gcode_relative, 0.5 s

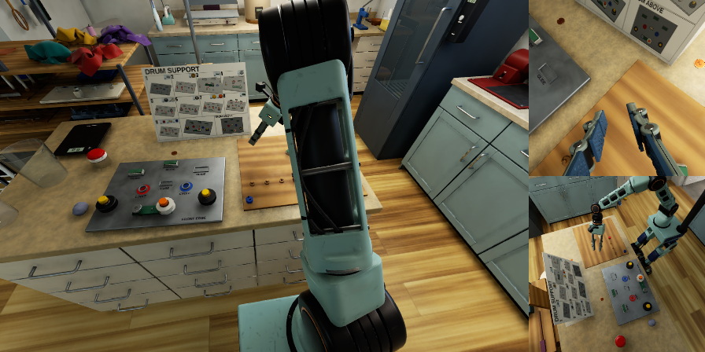R 632 58 119, 26 39 -88, 83 -55 0, 34. Base. Camera -2 123 611, 66 -10 -74, -15 -99 0

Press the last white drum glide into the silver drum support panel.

G91 G1 X-0.8 Y-111.2 Z1.3 A-0.2 B-0.2 C-9.9 S34.0
